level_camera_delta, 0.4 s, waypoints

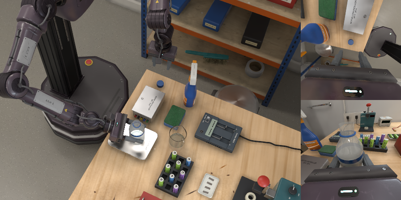R -14 1557 766, 95 26 -15, -16 0 -99, 58. L 69 1488 1056, -1 100 0, -96 0 29, 50. Camera 1643, 1 86 51, 100 -1 0

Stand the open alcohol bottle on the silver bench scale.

R500513499500500500495 L500500500
